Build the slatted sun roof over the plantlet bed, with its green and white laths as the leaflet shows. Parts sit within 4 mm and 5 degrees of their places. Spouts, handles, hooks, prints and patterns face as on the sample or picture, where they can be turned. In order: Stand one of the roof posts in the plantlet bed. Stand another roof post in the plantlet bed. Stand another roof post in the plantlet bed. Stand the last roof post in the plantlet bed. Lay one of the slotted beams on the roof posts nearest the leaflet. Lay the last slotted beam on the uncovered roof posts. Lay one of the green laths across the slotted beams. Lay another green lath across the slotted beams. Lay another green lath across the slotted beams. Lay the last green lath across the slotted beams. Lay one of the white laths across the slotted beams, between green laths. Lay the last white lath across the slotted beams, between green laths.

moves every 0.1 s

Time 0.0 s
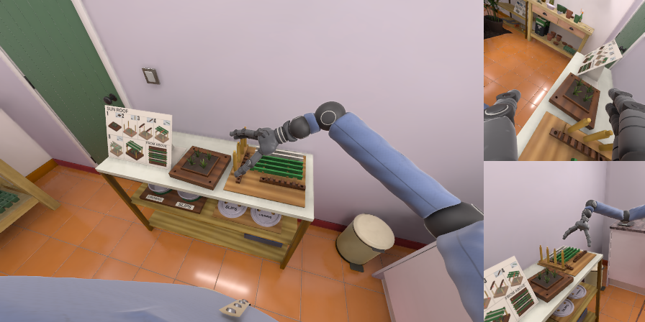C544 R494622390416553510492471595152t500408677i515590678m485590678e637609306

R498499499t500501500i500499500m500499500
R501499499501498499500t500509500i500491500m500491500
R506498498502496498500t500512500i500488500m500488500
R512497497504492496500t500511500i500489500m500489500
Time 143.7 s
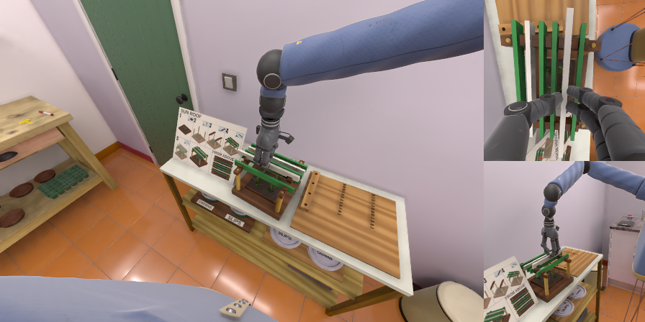C544 R523625381503600504443505418004t500486676i515512678m485512678e608499327

hold
hold
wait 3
R498499499
hold
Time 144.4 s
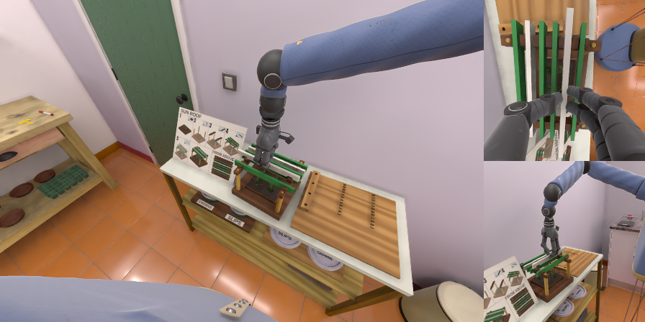C544 R523625381503600504443505418004t500486676i515512678m485512678e608499327

R499499499
R499499499
hold
R498502499
R499506500500500501500
R499509500e503508502
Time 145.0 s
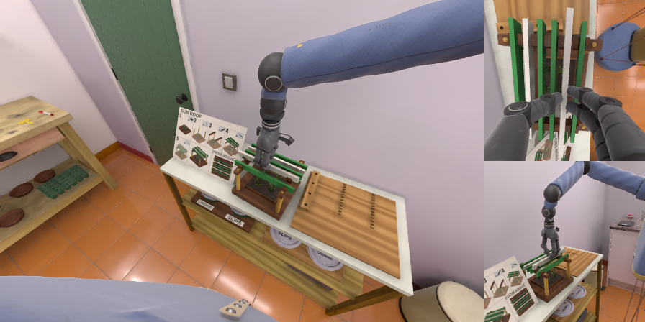C544 R524627381502600504443505418004t500486676i515512678m485512678e609500328

R499511500499500501500e502508503
R499511499
R499509499
R498508499
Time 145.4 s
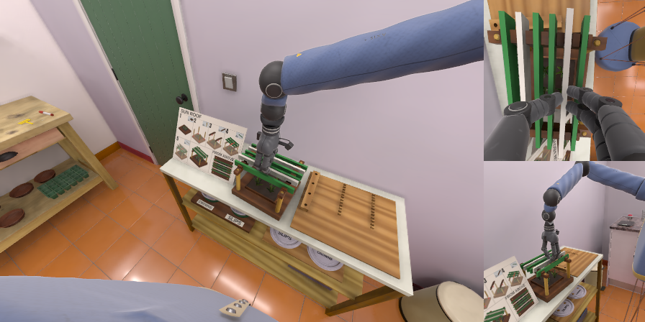C544 R524632381501600503443503418004t500486676i515512678m485512678e609503329

R498507500
R499505500
hold
hold
hold
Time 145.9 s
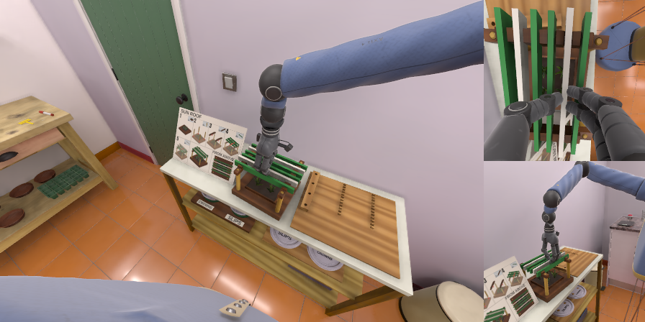C544 R524634381501600503443503418004t500486676i515512678m485512678e609505330

Rt500513494i500488495m500488495
R499500500t500499500i500499500m500499500
R499499500t500499500i500501500m500501500
R499498499
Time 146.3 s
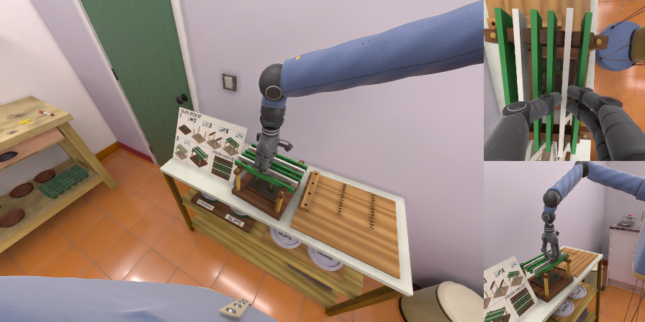C544 R524633381501600503443503418007t500484676i515513678m485514678e609505329

R499497499t500499500i500502500m500502500
R499495500t500498500i500503500m500503500
R499487500t500491500i500510500m500509500
R498477499t500495500i500505500m500505500
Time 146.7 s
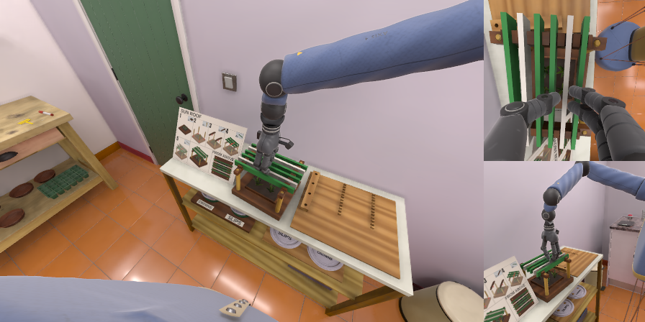C544 R524631381501600503443503418013t500482676i515517678m485517678e609503328

R498465499t500489500i500511500m500511500e501479490
R498458499t500490500i500510500m500511500e500475488
R499463500e500479490
R499474500m500505500
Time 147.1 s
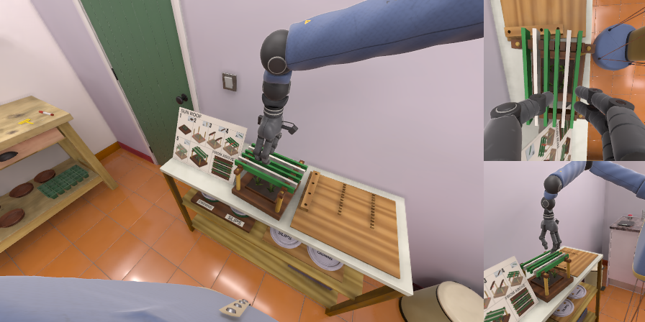C544 R524614381501600504443504418038t500469676i515529678m485530678e609493324

R498486500
hold
hold
hold
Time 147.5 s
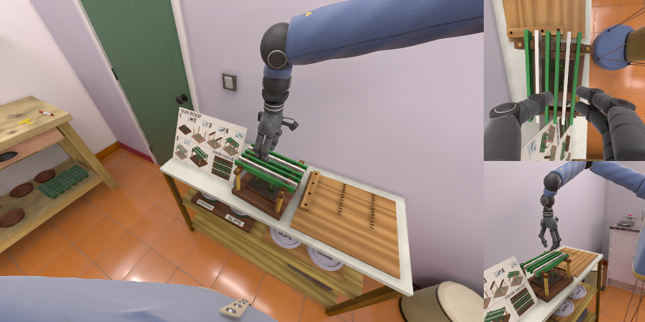C544 R524612381501600503443503418040t500468676i515530678m485530678e609491323

hold
hold
hold
hold
